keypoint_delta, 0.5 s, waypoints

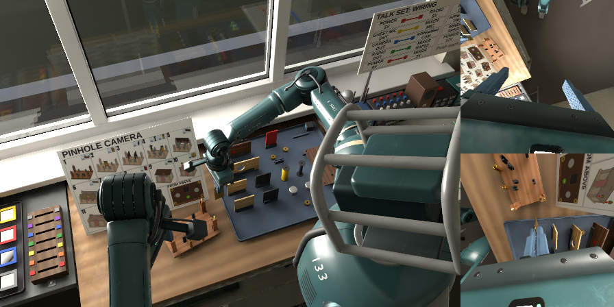R -53 1072 745, -1 100 0, -47 0 88, 1. L -140 659 299, 0 100 0, -28 0 -96, 110. Base. Camera 1226, -1 77 63, 100 2 0

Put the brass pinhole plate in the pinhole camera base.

R420521419497500502499500493 L500500500500501500500501500 B500500500
